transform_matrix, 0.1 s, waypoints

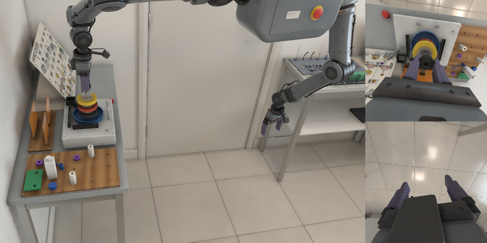R 170 -270 670, 0 0 -100, 11 -99 0, 94. L 299 646 1021, 0 0 -100, -97 25 0, 35. Base. Camera -919 796 1777, 71 -35 -61, -38 -92 8
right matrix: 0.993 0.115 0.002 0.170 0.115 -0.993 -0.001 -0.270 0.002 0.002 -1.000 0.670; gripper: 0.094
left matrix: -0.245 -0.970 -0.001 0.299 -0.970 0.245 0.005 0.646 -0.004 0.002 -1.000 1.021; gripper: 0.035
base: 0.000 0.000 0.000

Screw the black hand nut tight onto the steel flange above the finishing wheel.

right matrix: 0.993 0.115 0.002 0.170 0.115 -0.993 -0.001 -0.270 0.002 0.001 -1.000 0.670
left matrix: -0.214 -0.977 -0.001 0.302 -0.977 0.214 0.006 0.645 -0.005 0.003 -1.000 1.019; gripper: 0.000
